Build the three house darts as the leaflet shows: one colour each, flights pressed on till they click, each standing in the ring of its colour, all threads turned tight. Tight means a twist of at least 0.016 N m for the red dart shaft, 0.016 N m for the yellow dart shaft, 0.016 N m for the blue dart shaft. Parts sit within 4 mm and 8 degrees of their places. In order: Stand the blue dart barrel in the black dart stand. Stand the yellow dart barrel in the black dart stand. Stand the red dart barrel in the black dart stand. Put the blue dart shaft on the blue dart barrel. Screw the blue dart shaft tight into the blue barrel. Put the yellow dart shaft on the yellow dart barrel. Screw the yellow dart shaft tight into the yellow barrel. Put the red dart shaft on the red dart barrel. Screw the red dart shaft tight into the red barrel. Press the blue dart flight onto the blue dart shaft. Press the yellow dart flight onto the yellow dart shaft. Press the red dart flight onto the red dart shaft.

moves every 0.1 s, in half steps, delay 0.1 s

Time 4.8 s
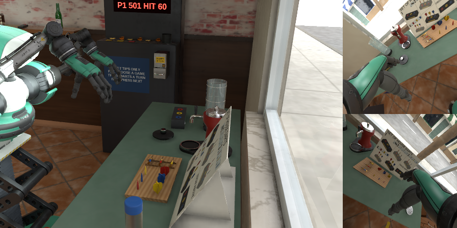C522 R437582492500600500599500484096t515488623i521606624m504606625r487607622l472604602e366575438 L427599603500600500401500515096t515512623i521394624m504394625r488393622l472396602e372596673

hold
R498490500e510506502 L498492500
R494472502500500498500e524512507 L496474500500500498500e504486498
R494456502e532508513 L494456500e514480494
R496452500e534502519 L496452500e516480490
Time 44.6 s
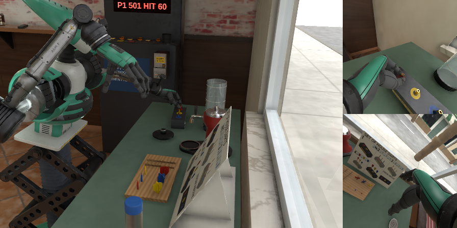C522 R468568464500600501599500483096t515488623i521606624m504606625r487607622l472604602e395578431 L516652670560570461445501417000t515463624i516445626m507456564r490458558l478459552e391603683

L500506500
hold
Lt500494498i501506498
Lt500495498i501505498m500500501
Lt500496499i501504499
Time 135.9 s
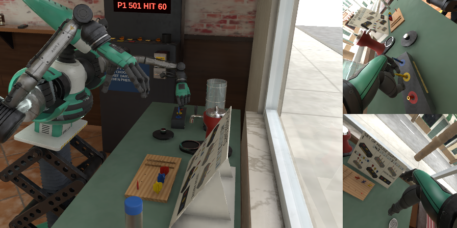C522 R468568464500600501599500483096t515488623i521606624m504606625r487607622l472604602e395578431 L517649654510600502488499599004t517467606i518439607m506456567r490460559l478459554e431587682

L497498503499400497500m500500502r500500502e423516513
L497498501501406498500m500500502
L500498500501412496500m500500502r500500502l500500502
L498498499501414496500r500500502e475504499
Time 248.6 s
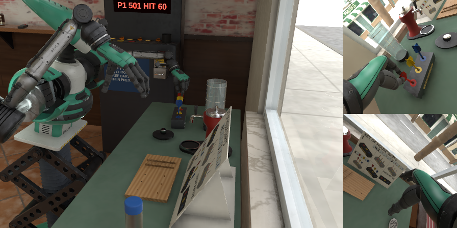C522 R468568464501600501599500483096t515488623i521606624m504606625r487607622l472604602e395578431 L517633670508599491429512570000t515464624i516445626m507455563r490457556l478459551e416585686

L502482501t501510500i499489499r500503503l501502503
L499464502t500509500m500501507r500502506l501502505
L499450504t500504500i499495500m500501504r500501504
L501442515m500501507r500500503
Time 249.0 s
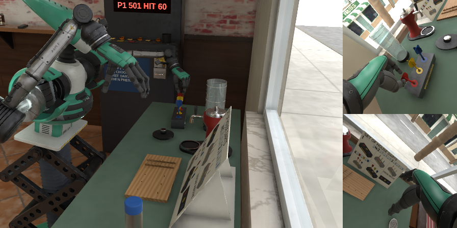C522 R468568464500600501599500483096t515488623i521606624m504606625r487607622l472604602e395578431 L517631670508599491429512570009t515471624i516437625m507455565r490459558l479460553e416585686

L506442532t500499500m500500505r500500502l500500502
L508452560m499500505r500500502
L509462586r500500502l500500502
L508470594r500500502l500500502
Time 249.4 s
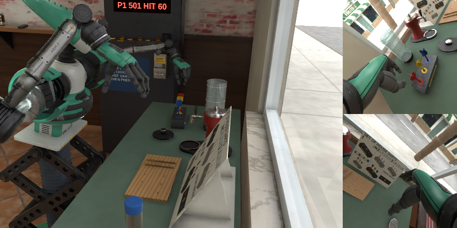C522 R468568463501600501599500483096t515488623i521606624m504606625r487607622l472604602e395578431 L518617677508599491429512570012t515473624i515434625m507457573r490460563l479461557e419585685

L509474586r500500502
L505480562r500500502
L503488537
L502494518
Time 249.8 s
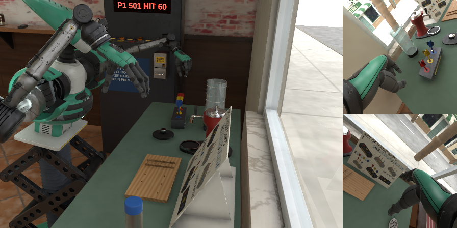C522 R468568464501600501599500483096t515488623i521606624m504606625r487607622l472604602e395578431 L519612695508599490430513570012t515472624i515434625m506457574r490460565l478461559e429585683

L501498504502500501500
hold
hold
hold
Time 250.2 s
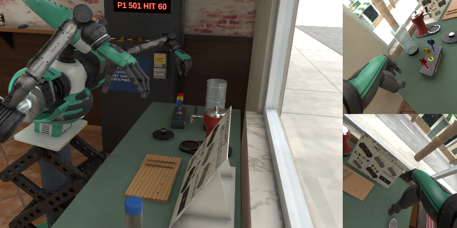C522 R468568464501600501599500483096t515488623i521606624m504606625r487607622l472604602e395578431 L519611697508599490430512570012t515472624i515434625m506457574r490460566l478461559e431585682

hold
hold
hold
hold
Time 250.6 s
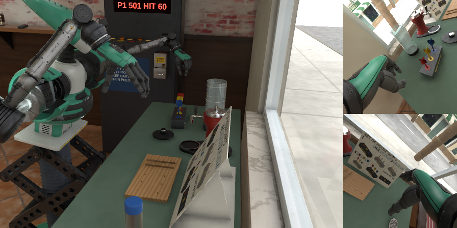C522 R468568464500600501599500483096t515488623i521606624m504606625r487607622l472604602e395578431 L519611697508599491430512570012t515472624i515434625m506457574r490460566l478461559e431585682

hold
hold
hold
hold
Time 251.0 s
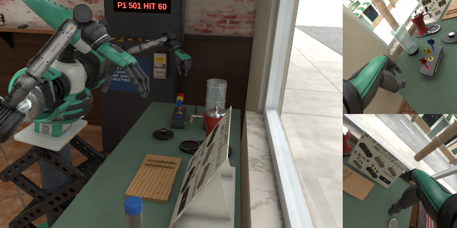C522 R468568464501600501599500483096t515488623i521606624m504606625r487607622l472604602e395578431 L519611697508599491430512570012t515472624i515434625m506457574r490460566l478461559e431585682

done
